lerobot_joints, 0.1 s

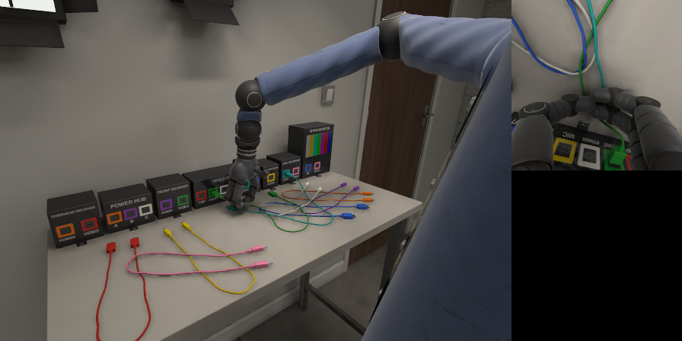R joints 107 36 -120 106 -64 3 51, 780 -200 11, 10 3 -99, -28 96 0, 0, tips 0 -14 156, 15 -1 158, -15 0 159. Torso joints 658. Base. Camera 82 250 423, 77 -55 -33, -59 -81 0
{"j1.pos": 107.5, "j2.pos": 36.5, "j3.pos": -120.3, "j4.pos": 105.7, "j5.pos": -63.7, "j6.pos": 3.1, "j7.pos": 51.1, "grip.pos": 0, "thumb_x.pos": 0.0, "thumb_y.pos": -14.1, "thumb_z.pos": 156.3, "index_x.pos": 15.2, "index_y.pos": -0.7, "index_z.pos": 158.0, "middle_x.pos": -15.2, "middle_y.pos": 0.2, "middle_z.pos": 158.8, "t1.pos": 658.4, "forward.pos": 0.0, "left.pos": 0.0, "turn_left.pos": 0.0}

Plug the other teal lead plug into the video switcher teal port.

{"j1.pos": 107.1, "j2.pos": 36.4, "j3.pos": -120.4, "j4.pos": 105.6, "j5.pos": -63.5, "j6.pos": 2.7, "j7.pos": 51.0, "grip.pos": 1, "thumb_x.pos": 0.0, "thumb_y.pos": -18.1, "thumb_z.pos": 156.8, "index_x.pos": 15.2, "index_y.pos": 9.9, "index_z.pos": 159.5, "middle_x.pos": -15.2, "middle_y.pos": 9.6, "middle_z.pos": 159.2, "t1.pos": 658.5, "forward.pos": 0.0, "left.pos": 0.0, "turn_left.pos": 0.0}
